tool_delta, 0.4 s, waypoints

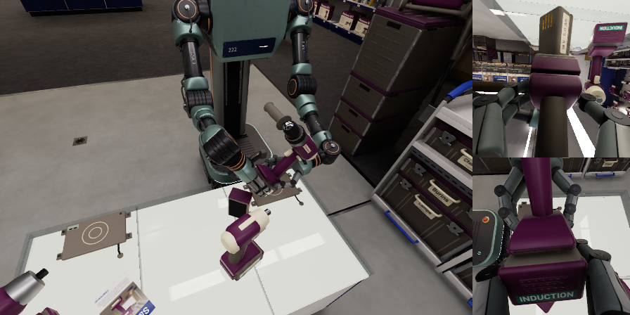R 95 584 466, 52 83 18, 36 -2 -93, 67, tips 0 -51 149, 12 33 153, -12 33 154. L 139 584 497, -91 13 -39, 40 2 -92, 66, tips 0 43 145, 12 -40 146, -12 -39 146. Camera 746, 2 71 71, 100 -3 0

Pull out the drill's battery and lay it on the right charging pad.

R502499495501503501485t500568482i500476366m500478365 L499500499500501500478t500469493i500524496m500526495
